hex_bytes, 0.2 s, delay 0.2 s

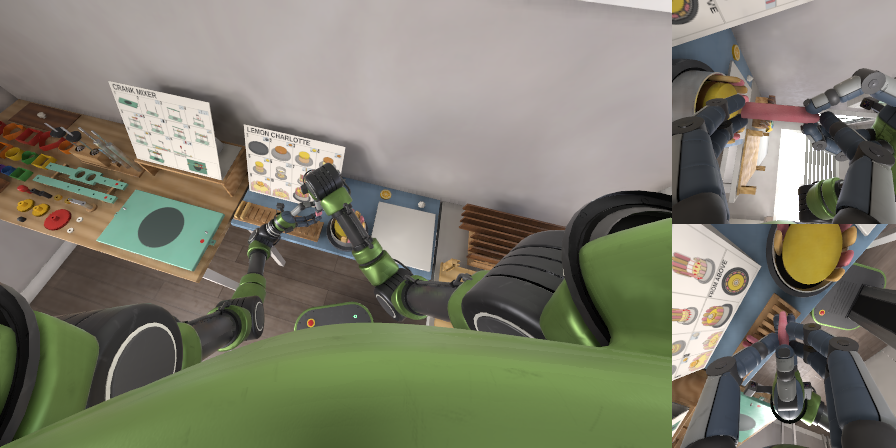R -62 706 402, 0 100 0, 44 0 -90, 6, tips 0 -12 144, 12 10 146, -12 10 146. L -72 742 397, 91 3 41, 2 -100 1, 81, tips 0 49 145, 12 -50 147, -12 -48 146. Base. Camera 933, 0 91 42, 100 0 0

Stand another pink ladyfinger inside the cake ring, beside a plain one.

86C8748328028009B4FFF8008008008008008008008008008A46F373FAC79717991B68008AD80180076080180075F801800800800
